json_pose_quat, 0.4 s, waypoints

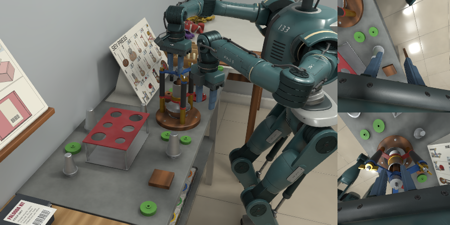R 493 7 236, -1 0 -100, 80 -59 -1, 30. L 410 234 222, 0 0 -100, -57 82 0, 50. Base. Camera 598 1271 828, -5 -85 -53, -100 6 1
{"right": {"position": [0.493, 0.007, 0.236], "rotation": [0.002, -0.893, -0.450, 0.002], "gripper": 0.030}, "left": {"position": [0.410, 0.234, 0.222], "rotation": [0.000, 0.298, -0.954, 0.001], "gripper": 0.050}, "base": [0.000, 0.000, 0.000]}

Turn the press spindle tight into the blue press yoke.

{"right": {"position": [0.476, -0.017, 0.235], "rotation": [0.001, -0.893, -0.450, 0.002], "gripper": 0.038}}
